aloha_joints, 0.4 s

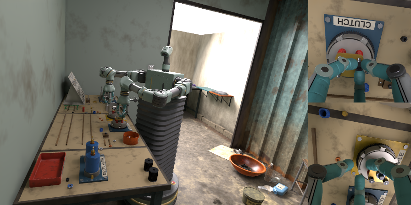R joints 83 69 -77 133 -127 118 80, 350 -311 132, 0 1 -100, -57 82 1, 23, tips 0 -20 147, 17 10 147, -17 10 147. L joints 80 6 -79 97 -144 127 137, 437 -52 105, 0 0 -100, -3 100 0, 8, tips 0 11 146, 11 -6 146, -10 -6 146. Torso joints 390. Base. Camera 1381 847 550, -80 -55 -24, -58 80 13
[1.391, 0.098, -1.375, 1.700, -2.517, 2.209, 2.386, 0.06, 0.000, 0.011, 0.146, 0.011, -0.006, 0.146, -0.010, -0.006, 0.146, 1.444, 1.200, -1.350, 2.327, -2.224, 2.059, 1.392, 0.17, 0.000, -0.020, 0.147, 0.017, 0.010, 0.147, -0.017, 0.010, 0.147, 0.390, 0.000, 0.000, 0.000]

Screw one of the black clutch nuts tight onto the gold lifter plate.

[1.371, 0.102, -1.384, 1.700, -2.528, 2.193, 2.389, 0.00, 0.000, 0.002, 0.141, -0.001, 0.001, 0.139, 0.001, 0.000, 0.139, 1.444, 1.200, -1.350, 2.327, -2.225, 2.059, 1.392, 0.17, 0.000, -0.020, 0.147, 0.017, 0.010, 0.147, -0.017, 0.010, 0.147, 0.390, 0.000, 0.000, 0.000]
